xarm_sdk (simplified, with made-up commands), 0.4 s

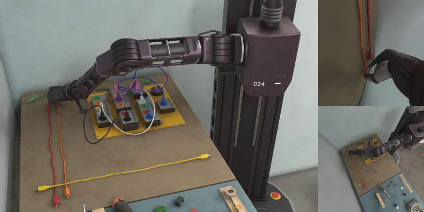R -51 -753 13, -76 -19 -62, 22 -97 3, 9, tips 13 24 104, 13 55 105, 6 37 62, -8 33 55, -18 33 50. Base. Camera 1250 -377 829, -84 1 -55, 2 100 -1
arm.set_servo_cartesian([-50.8, -753.0, 13.3, 177.4, 52.0, 10.9])
arm.set_gripper_position(93)
arm.move_thumb(12.6, 24.3, 104.3)
arm.move_index(12.5, 54.9, 105.2)
arm.move_middle(5.6, 36.6, 62.2)
arm.move_ring(-8.3, 33.5, 55.1)
arm.move_little(-18.0, 32.9, 49.8)
base.move(0.0, 0.0, 0.0)

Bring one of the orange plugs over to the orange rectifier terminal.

arm.set_servo_cartesian([-50.9, -752.1, 4.5, 177.4, 51.9, 10.9])
arm.move_thumb(12.4, 23.9, 104.4)
arm.move_index(12.4, 54.7, 105.2)
arm.move_middle(5.6, 36.6, 62.0)
arm.move_ring(-8.4, 33.9, 54.9)
arm.move_little(-17.7, 32.7, 49.8)
base.move(0.1, 0.0, 0.0)
